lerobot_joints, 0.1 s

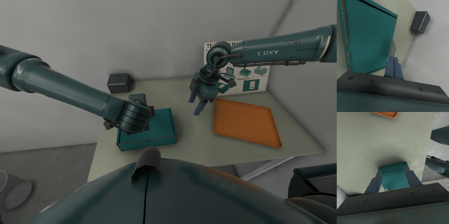R joints 108 44 -118 107 -73 63 -38, 440 -155 171, -2 20 -98, -100 -5 1, 60. L joints 103 18 -117 126 -136 84 31, 435 50 176, 70 3 -71, 71 3 70, 0. Torso joints 443. Base. Head -7 50. Camera 106 -9 547, 64 -8 -76, -12 -99 0
{"right_j1.pos": 108.1, "right_j2.pos": 43.7, "right_j3.pos": -117.5, "right_j4.pos": 106.6, "right_j5.pos": -73.4, "right_j6.pos": 63.3, "right_j7.pos": -37.6, "right_grip.pos": 55, "left_j1.pos": 102.9, "left_j2.pos": 18.3, "left_j3.pos": -117.3, "left_j4.pos": 126.5, "left_j5.pos": -136.1, "left_j6.pos": 83.7, "left_j7.pos": 31.0, "left_grip.pos": 0, "t1.pos": 442.8, "forward.pos": 0.0, "left.pos": 0.0, "turn_left.pos": 0.0, "pan.pos": -6.9, "tilt.pos": 49.8}

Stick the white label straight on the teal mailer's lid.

{"right_j1.pos": 108.1, "right_j2.pos": 43.8, "right_j3.pos": -117.5, "right_j4.pos": 106.7, "right_j5.pos": -73.4, "right_j6.pos": 63.3, "right_j7.pos": -37.6, "right_grip.pos": 55, "left_j1.pos": 100.3, "left_j2.pos": 17.2, "left_j3.pos": -119.1, "left_j4.pos": 126.4, "left_j5.pos": -139.1, "left_j6.pos": 84.4, "left_j7.pos": 33.1, "left_grip.pos": 0, "t1.pos": 442.8, "forward.pos": 0.0, "left.pos": 0.0, "turn_left.pos": 0.0, "pan.pos": -6.9, "tilt.pos": 49.8}
